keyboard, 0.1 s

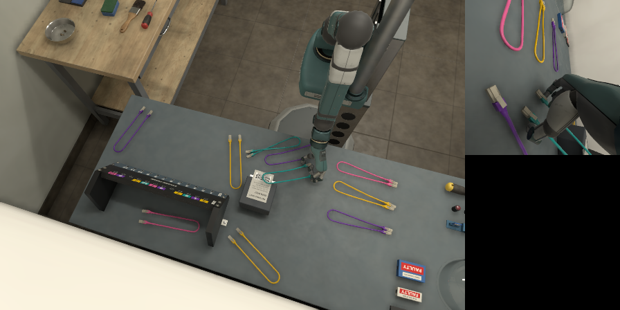R 240 1237 425, -44 89 -12, 37 6 -93, 42, tips 16 7 120, 15 84 118, 6 43 74. Base. Camera 2090, -5 93 38, 100 5 0

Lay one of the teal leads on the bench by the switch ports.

> a1 f2 x5 thumb 1 4 -5 index 1 -2 -2
